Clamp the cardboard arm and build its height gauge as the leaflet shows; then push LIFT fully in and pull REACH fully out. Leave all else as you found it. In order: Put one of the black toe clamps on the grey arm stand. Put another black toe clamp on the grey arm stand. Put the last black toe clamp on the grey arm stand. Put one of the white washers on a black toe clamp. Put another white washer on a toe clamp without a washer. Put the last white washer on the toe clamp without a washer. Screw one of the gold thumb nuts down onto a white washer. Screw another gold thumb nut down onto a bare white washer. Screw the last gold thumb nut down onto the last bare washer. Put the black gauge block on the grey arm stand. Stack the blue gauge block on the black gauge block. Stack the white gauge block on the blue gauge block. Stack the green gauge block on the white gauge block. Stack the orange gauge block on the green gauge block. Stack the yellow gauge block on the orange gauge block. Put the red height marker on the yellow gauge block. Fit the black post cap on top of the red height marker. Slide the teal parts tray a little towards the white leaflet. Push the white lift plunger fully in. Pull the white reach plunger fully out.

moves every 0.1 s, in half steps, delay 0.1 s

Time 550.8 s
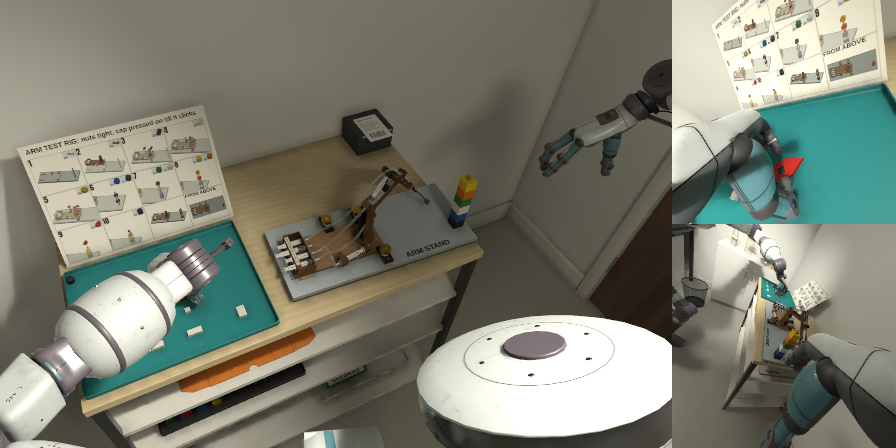C548 R650695476500600500400500500119t521486652i530630654m506630655e691638371 L417745419504600505585500447025t524474633i525411635m509446593e383675300

L500480500500516500500
L500492500500530500500
L498500499500534500500
L498500499500536500500
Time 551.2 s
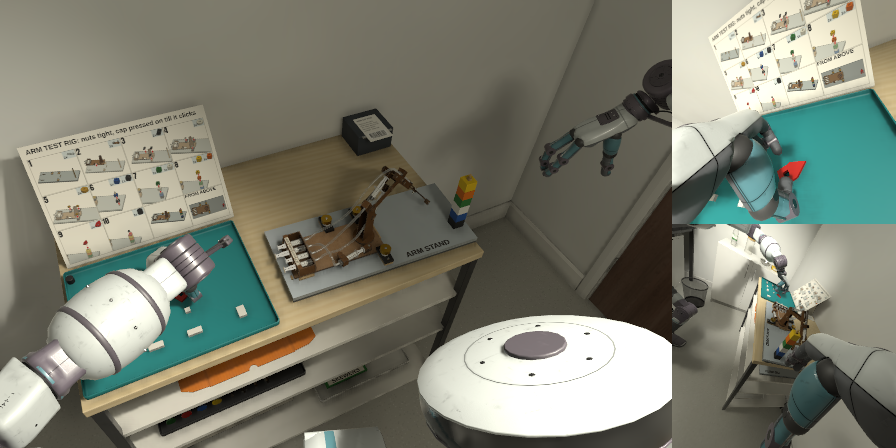C548 R650695476500600500400500500119t521486652i530630654m506630655e691638371 L417741418504600504578500437025t524474633i525411635m509446593e382674296

L499498502500536500500
L499498502500536500500
L500498500501536498500
L500500500501536498500
